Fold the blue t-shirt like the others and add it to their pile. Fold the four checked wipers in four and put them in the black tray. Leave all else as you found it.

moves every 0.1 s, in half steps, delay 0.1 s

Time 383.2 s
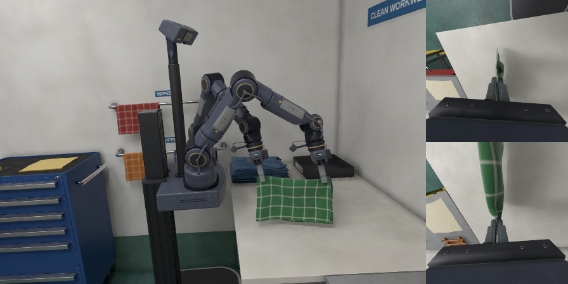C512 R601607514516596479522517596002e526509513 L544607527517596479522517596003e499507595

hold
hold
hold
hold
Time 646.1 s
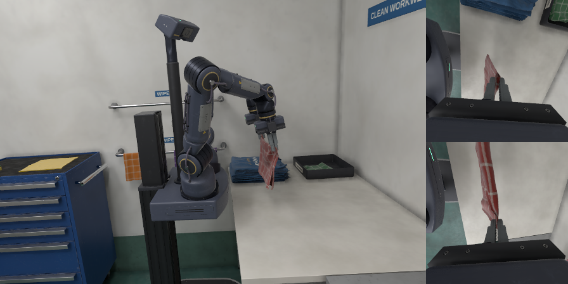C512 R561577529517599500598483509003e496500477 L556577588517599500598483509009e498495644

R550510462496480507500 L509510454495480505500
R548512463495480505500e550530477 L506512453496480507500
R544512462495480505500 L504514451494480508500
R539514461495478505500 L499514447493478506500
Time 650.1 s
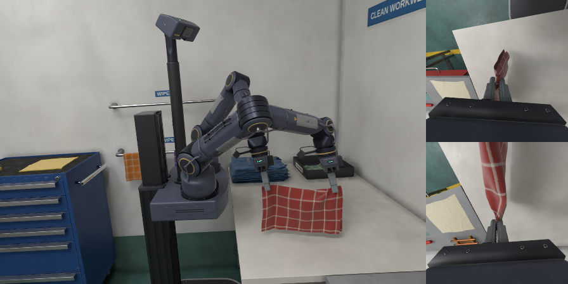C512 R602607490516597479524517596003e528528464 L544607504516596478524517595009e527509583

R503512518496500499500 L503512518496500501500
R507524533492500500500 L507524535494500501500
R509530543490500502500 L510530545492500502500
R509528541492500502500 L509528541492500502500
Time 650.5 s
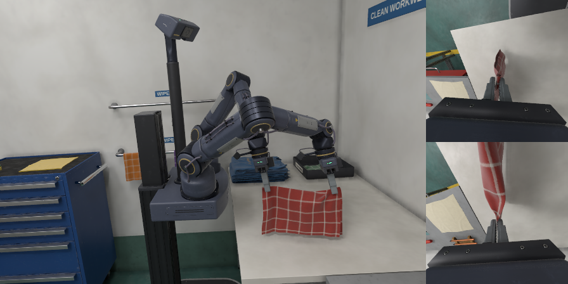C512 R603610494515596475524520595003e533531468 L546610509515596476524520595009e528508587

R507526542492500502500 L509528541492500502500
R507524542492500502500e537524530 L507526542492500502500
R509524543492500502500e537526532 L507524544492500502500
R509524543492500500500e536524536 L509524543492500502500
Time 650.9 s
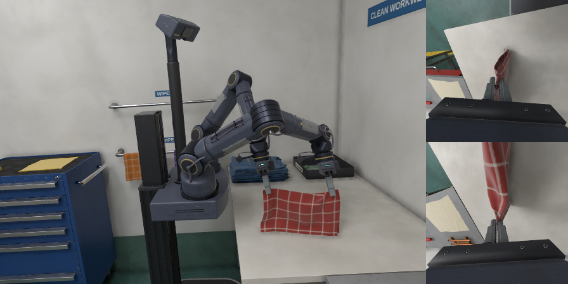C512 R604616502514595471524526594003e539534473 L547616516514595471524526594009e530508591

R509522543492500500500e535522539 L509524543492500502500
R509522543492500502500 L509522543492500502500
R510522545492498502500 L510522545492500500500
R509522543492498502500 L510522545492500500500
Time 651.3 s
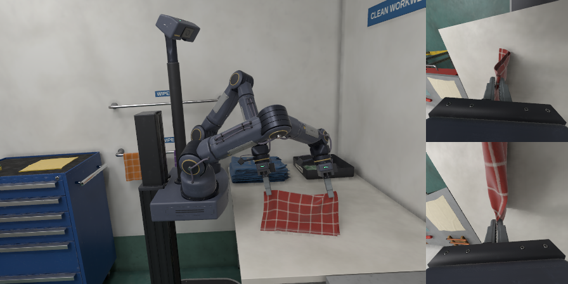C512 R607621511512593465523531592003e547539481 L550621525512593465523531592009e533508597

R507522544492500502500 L509524543492500502500
R507524542492500502500 L509524541492500502500
R509526541492500500500 L509528541492500502500
R509528541492500500500 L507528542492500502500
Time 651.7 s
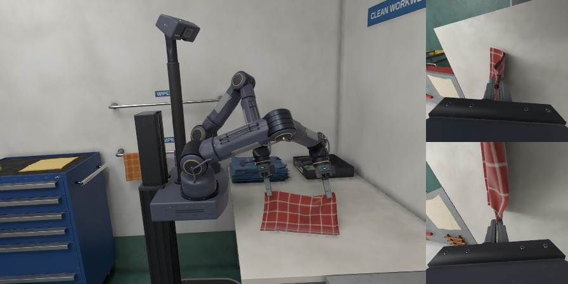C512 R609627520511591460522537590003e553543491 L552626534511591460523537590009e535509601

R509528541492500502500e525536549 L509530541492500502500
R508528539492500502500e522540544 L508530539492500502500
R508530537492500502500 L508530537492500502500
R508530537492500500500 L508530537492500502500
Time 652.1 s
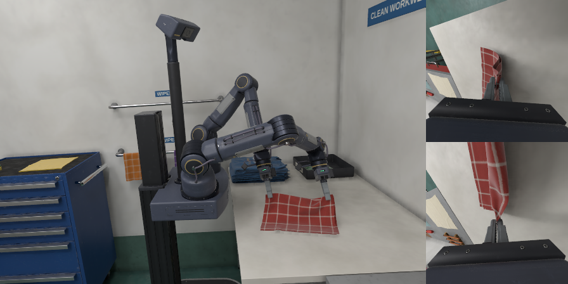C512 R611633529510589455522543588003e558550501 L554633543510588454522543588009e540512605

R508528537492500500500 L508530537492500502500
R508530537492500502500 L508530537492500502500e526526522
R508532539494500501500 L508532539494500501500e526528522
R508530537494498501500 L506532538494500501500e528532530
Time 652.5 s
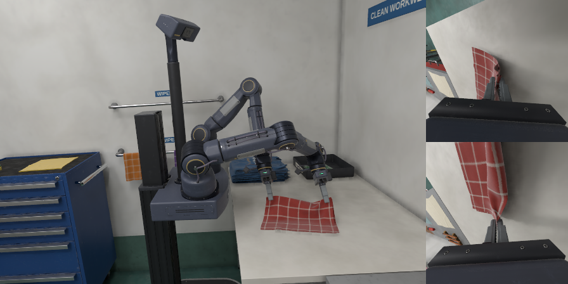C512 R614641538508585449522549585003e561560516 L557641552508585449522549585009e547519612

R508530537494498501500 L508530537494498501500e528534536
R508530537494500500500 L508532537494500501500e527536541
R508530537494500500500 L508532537494500501500e526538543
R507528533494500501500 L507530533e522538544
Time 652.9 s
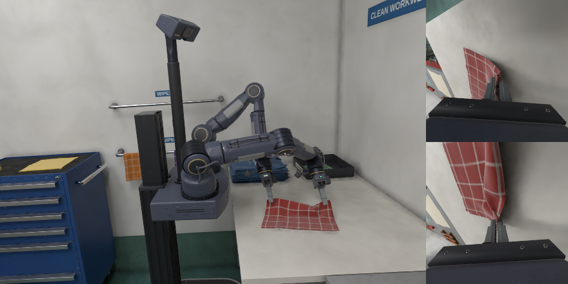C512 R616648546508583445521553582003e561569528 L559648560507583445521553582009e553526620

R504518522 L504518522498500499500e514524529
Le505510511
L496500499500500500500
L498500499
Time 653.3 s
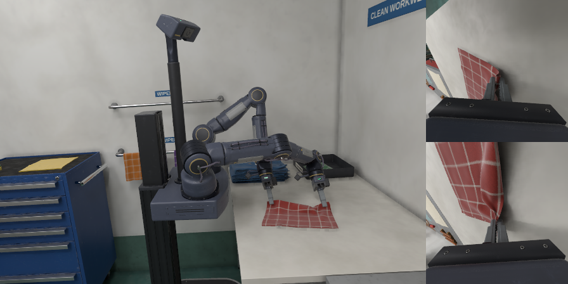C512 R617651550507582443520555581003e560573533 L559651564507582443521554581009e554529624

hold
hold
L498498499
hold
L497500497
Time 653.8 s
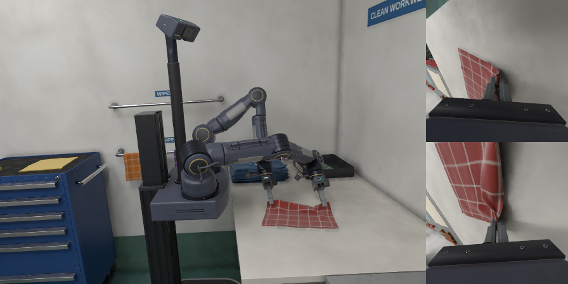C512 R617651550507582443520554581003e560572532 L559651564507582443520554581009e554529624

R497498497 L499500494
hold
hold
hold
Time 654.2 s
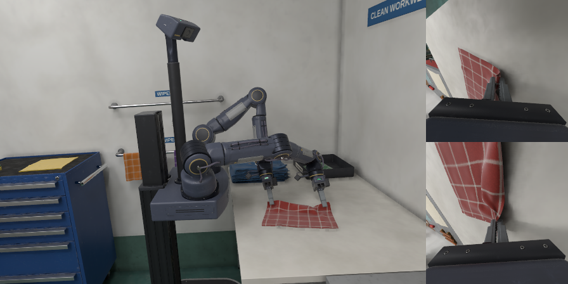C512 R616651549507582443520554581003e560572532 L560651563507582443520554581009e554529624

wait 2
R497496495500500500509 L497496495500500500510
R496494491500500500520 L496494491500500500515
R497492488 L495492489
R497492488500500500532 L496494491500500500518
R495492489 L496494491
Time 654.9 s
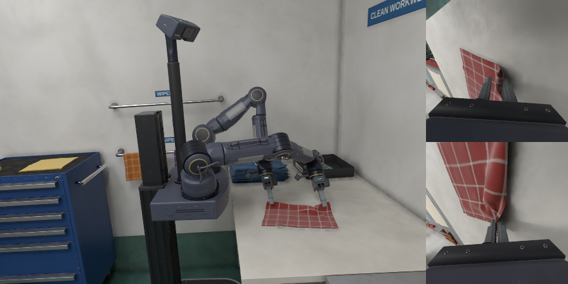C512 R616650548507582443520554581003e561571531 L559650562507582443520555581024e554528623

R496494491 L496494491
R496494493 L496494493
R498492499 L496492499
R497468511 L494468510e483480531
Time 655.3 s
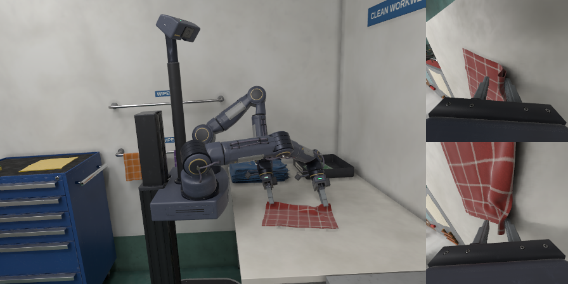C512 R616649546507582443520555581035e561569528 L559649560507582443520555581035e553527622

R495440522 L491442521
R495436520502496501500 L496438526501504498500e460464570
R497456511505492503500 L500456523505508495500
R498474500508486506503 L502470514509516494503
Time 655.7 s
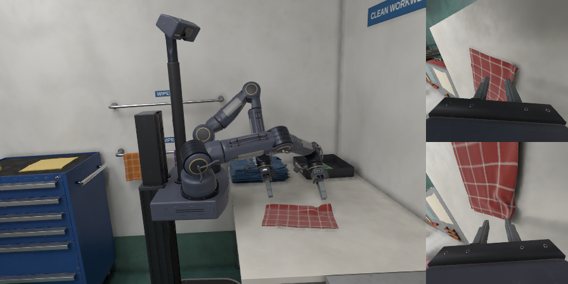C512 R615639550507582444519554582035e560564529 L558639564507582443522554581035e547521632

R499482488513478509500 L506478509512524491500
R501486479515474511500 L517482508513530488500
R503490470516472513500 L525486510515532488500
R502492467516472513500e499488432 L535486509515530488500
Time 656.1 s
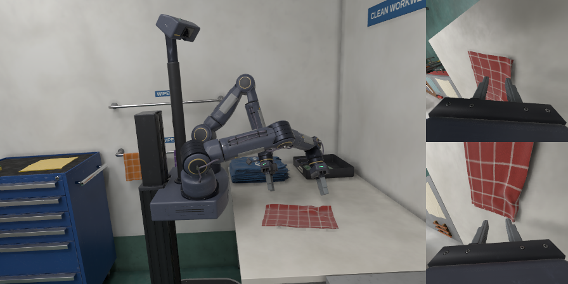C512 R616635547510588454501547588038e560556518 L561634568503587450541544580038e538509616

R502492460516472513500e496492429 L541488508515530488500
R504492458515472511503 L543490507515532488503
R503492456515472511500 L548492508517532487500
R501494454516474513500 L551492505515530486500
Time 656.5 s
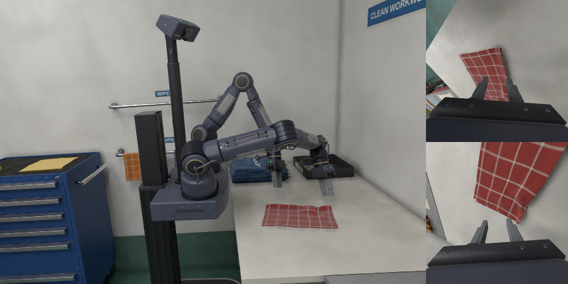C512 R617634539511593466478535591041e559554503 L571631570501592460562531572041e535508605

R499496457516472513500 L553494505515530486500
R498498461516472513503 L553496505515530488503
R499498465516472513500 L550498504515532488500e506518451
R498500469515472511500 L548500502513532488500e507522449
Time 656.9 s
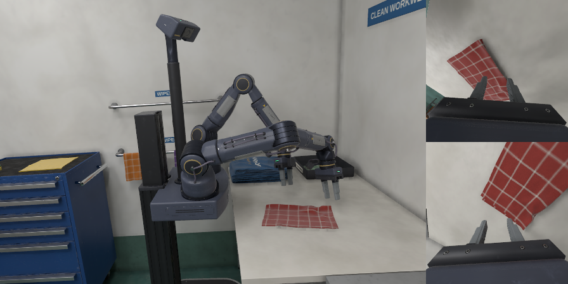C512 R617633530507598479456522587044e556554491 L582630571501596470580517558044e536511596

R495500474512468507500 L547500496510534491500e513528453
R495502474510466506500 L546502492507534496500e518536458
R494504477510466506500 L545506484508534498500e522542457
R493506479512466505500 L546510478508536498500e523550453
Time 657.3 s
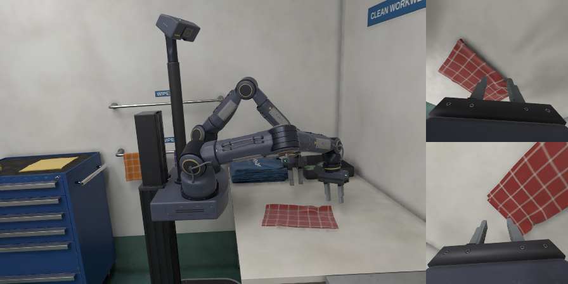C512 R617634524505599489435511575044e554555483 L593631570499597477592509537044e540518586

R493508479511464503500 L548512469508536498500e521558445
R491512480509464504500 L550516462505536497500e520566443
R489514482509466504500 L549516458505534497500e523568455
R488516485512466505500 L553520457508536498500e526576464
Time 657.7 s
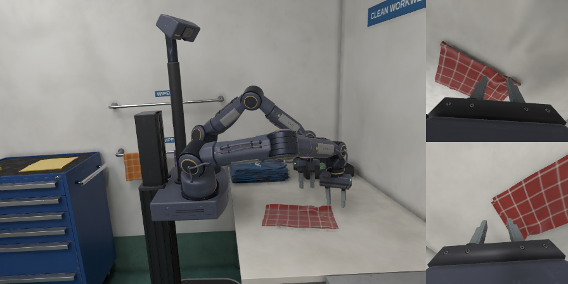C512 R616636519503600499418504556044e551558476 L604634562495599483599506511044e544531575

R488516485512466505500 L554522453508536498500e529586470
R488516485509466504500 L553524451505534497500e531592477
R486520487509464504500 L554526447505534497500e533606483
R487516491509470504500 L544522456505528497500e531598494
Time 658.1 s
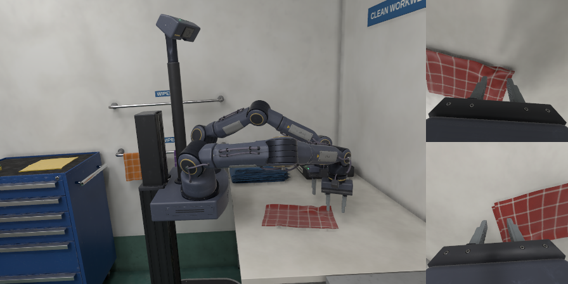C512 R614639516500600506407498537044e549562472 L614638553493599490599506488044e548545571

R493508496 L523512476501516498500e521560501
R496500501500496500500
hold
R498498500
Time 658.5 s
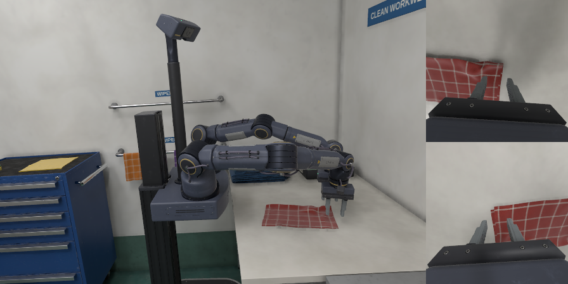C512 R612642515497599510403495524044e549564470 L620642547493599493597505475044e552557570

L498498500500500500500
hold
hold
R499498504
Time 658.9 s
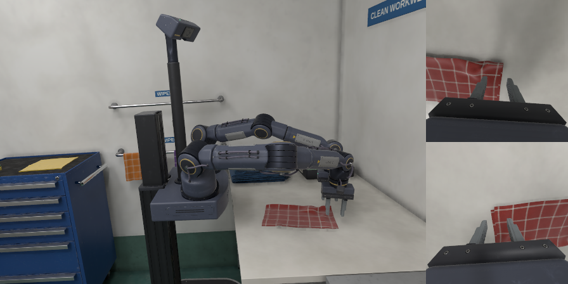C512 R612642514497600510403495524044e549564470 L620642547493599493597505475044e552557570

hold
hold
hold
R497514503 L497512503
R497528503500500502500 L497528503
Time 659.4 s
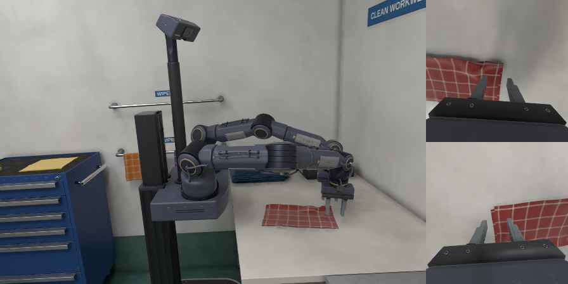C512 R612642515497600509403495524044e549565470 L620642547493599493597505475044e552558570

R497534503e505528505 L497536503
R499530504e505530505 L497532503
R497532505500500502500 L495534503500500502500
R497530503 L497532503
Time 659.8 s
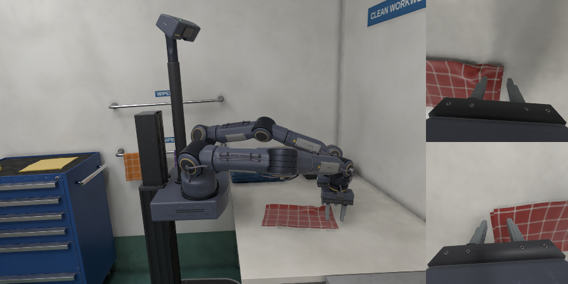C512 R612650515496599510403494524044e550571471 L620649547493599493597505475044e553563570

R497518503 L499518502
L499504502
L497498503
R499498502
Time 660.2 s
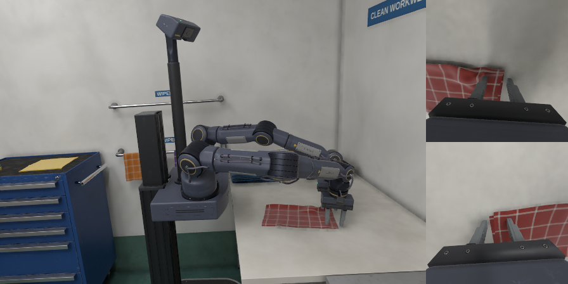C512 R612653515495599510403493524044e550572471 L620653547492599493597506475044e554565570

hold
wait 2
L497498503
L497498505
R499496502
